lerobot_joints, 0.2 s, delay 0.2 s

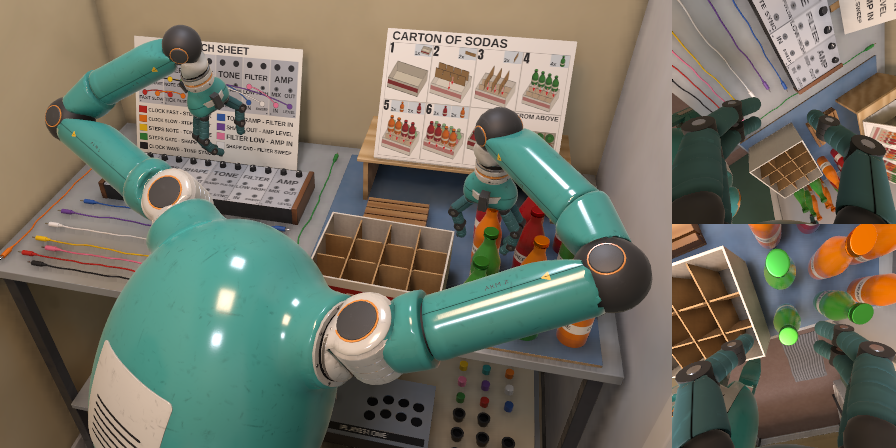R joints 138 81 -84 116 -65 92 -40, 439 -195 225, 9 2 -100, 27 -96 1, 65, tips 0 -42 146, 12 40 146, -12 41 146. L joints 145 124 -69 135 -56 106 46, 292 352 278, 28 -2 -96, 96 -4 28, 49, tips 0 34 145, 12 -32 147, -12 -33 146. Torso joints 391. Base. Camera -357 -601 955, 55 54 -63, 69 -72 -2
{"right_j1.pos": 137.9, "right_j2.pos": 80.6, "right_j3.pos": -83.7, "right_j4.pos": 115.8, "right_j5.pos": -65.3, "right_j6.pos": 91.9, "right_j7.pos": -40.4, "right_grip.pos": 52, "right_thumb_x.pos": 0.0, "right_thumb_y.pos": -42.0, "right_thumb_z.pos": 145.6, "right_index_x.pos": 11.5, "right_index_y.pos": 40.4, "right_index_z.pos": 146.5, "right_middle_x.pos": -11.5, "right_middle_y.pos": 40.7, "right_middle_z.pos": 146.4, "left_j1.pos": 144.5, "left_j2.pos": 124.3, "left_j3.pos": -68.8, "left_j4.pos": 135.5, "left_j5.pos": -56.3, "left_j6.pos": 106.3, "left_j7.pos": 46.0, "left_grip.pos": 39, "left_thumb_x.pos": 0.0, "left_thumb_y.pos": 33.8, "left_thumb_z.pos": 145.4, "left_index_x.pos": 11.5, "left_index_y.pos": -32.4, "left_index_z.pos": 146.6, "left_middle_x.pos": -11.5, "left_middle_y.pos": -32.9, "left_middle_z.pos": 146.4, "t1.pos": 390.8, "forward.pos": 0.0, "left.pos": 0.0, "turn_left.pos": 0.0}

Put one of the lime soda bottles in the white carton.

{"right_j1.pos": 136.2, "right_j2.pos": 83.0, "right_j3.pos": -83.9, "right_j4.pos": 120.1, "right_j5.pos": -66.6, "right_j6.pos": 89.9, "right_j7.pos": -38.7, "right_grip.pos": 44, "right_thumb_x.pos": 0.0, "right_thumb_y.pos": -34.6, "right_thumb_z.pos": 145.1, "right_index_x.pos": 11.5, "right_index_y.pos": 34.7, "right_index_z.pos": 146.5, "right_middle_x.pos": -11.5, "right_middle_y.pos": 34.7, "right_middle_z.pos": 146.5, "left_j1.pos": 144.5, "left_j2.pos": 124.3, "left_j3.pos": -68.8, "left_j4.pos": 135.5, "left_j5.pos": -56.4, "left_j6.pos": 106.3, "left_j7.pos": 46.0, "left_grip.pos": 39, "left_thumb_x.pos": 0.0, "left_thumb_y.pos": 33.9, "left_thumb_z.pos": 145.4, "left_index_x.pos": 11.5, "left_index_y.pos": -32.5, "left_index_z.pos": 146.3, "left_middle_x.pos": -11.5, "left_middle_y.pos": -33.0, "left_middle_z.pos": 146.3, "t1.pos": 390.8, "forward.pos": 0.1, "left.pos": 0.1, "turn_left.pos": 0.0}
